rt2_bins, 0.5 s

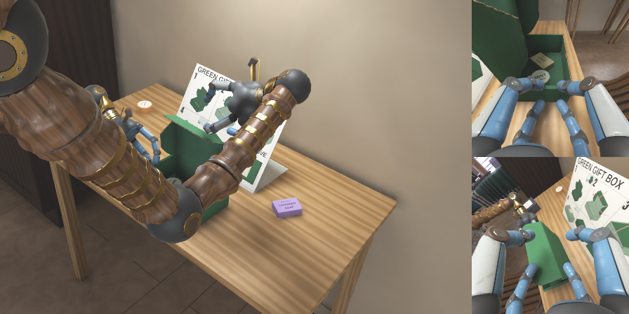R 720 -55 301, 5 78 -62, 21 -62 -76, 89, tips 0 -55 179, 55 0 179, 0 54 178, -54 0 179. L 614 147 72, -2 -86 -52, -72 -34 60, 42, tips 0 31 179, 32 1 179, 0 -31 179, -31 0 179. Base. Camera -106 -717 943, 65 47 -60, 62 -78 7

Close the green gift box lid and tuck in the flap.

0 130 190 121 129 134 122 139 128 128 128 128 128 128 128 128 128 128 128 128 128 128 128 128 128 128 204 128 128 128 127 127 128 128 128 128 128 128 128 128 128 128
